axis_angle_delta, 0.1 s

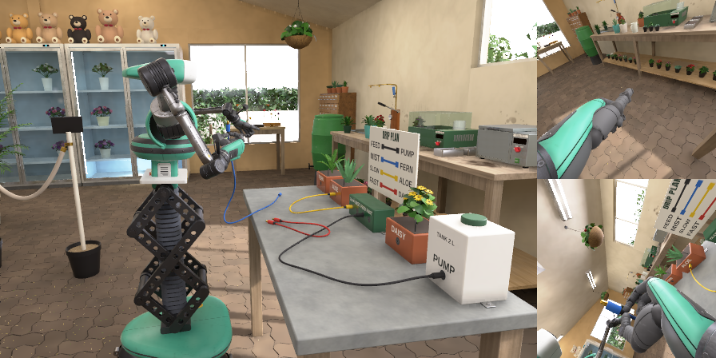R 232 -334 1204, -14 90 41, 99 15 1, 0, tips 16 36 108, 19 51 109, 7 45 62, -10 44 55, -23 42 50. L 437 456 1098, 31 -21 -93, -57 -82 0, 0, tips 65 -96 80, 22 -56 84, 5 -57 88, -12 -53 84, -29 -50 73. Base. Camera 91 -1709 1324, 20 96 -21, 98 -21 -2

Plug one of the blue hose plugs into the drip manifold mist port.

right position: 0.0 0.0 0.0; rotation: 0.53 0.24 0.81 0.1; gripper: 0.1; thumb: 0.3 1.4 -0.8; index: 0.3 -1.2 -0.8; middle: 0.0 0.0 0.0; ring: 0.0 0.0 0.0; little: 0.0 0.0 0.0
left position: 0.0 0.0 0.0; thumb: 0.0 0.0 0.0; index: 0.0 -0.1 0.0; middle: 0.0 0.0 0.0; ring: 0.0 0.0 0.0; little: 0.0 0.1 0.0
base: 0.0 0.0 0.0
